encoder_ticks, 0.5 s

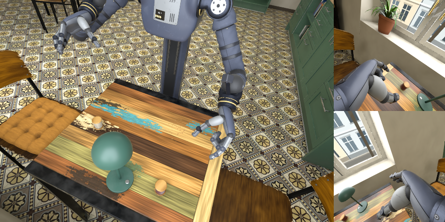R joints 39 36 -28 137 18 -90 107, 536 -143 1054, 57 62 -54, 76 -65 6, 96, tips 15 -12 123, 21 106 124, 4 106 125, -13 107 122, -28 104 102. L joints 14 33 2 108 24 -60 85, 626 351 909, 65 -53 -55, -60 -80 7, 48, tips 15 -4 124, 15 -90 125, 6 -43 74, -10 -41 66, -22 -39 59. Torso joints 630. Camera 960 320 1374, -65 -20 -74, -38 92 9
2489,2461,1733,3608,2258,1020,3268,96,15,-12,123,21,106,124,4,106,125,-13,107,122,-28,104,102,2207,2426,2075,3279,2319,1366,3013,48,15,-4,124,15,-90,125,6,-43,74,-10,-41,66,-22,-39,59,630

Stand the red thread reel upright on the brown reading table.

2489,2461,1733,3609,2258,1020,3268,96,15,-12,123,21,106,124,4,106,125,-13,107,122,-28,104,102,2314,2305,1975,3067,2162,1499,3001,47,15,-4,124,16,-90,125,6,-43,74,-10,-41,66,-21,-39,59,630
